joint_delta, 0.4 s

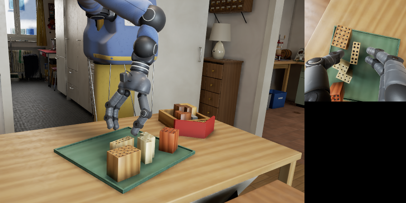R joints 102 35 -128 74 -68 -4 -75, 947 -495 128, 15 -34 -93, -92 -40 0, 63, tips 0 -43 176, 15 42 178, -15 42 178. Torso joints 756. Camera 1643 -867 405, -80 55 -24, 55 83 5

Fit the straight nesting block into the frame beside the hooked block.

R489499507494501494497492t500505500i500495500m500496500
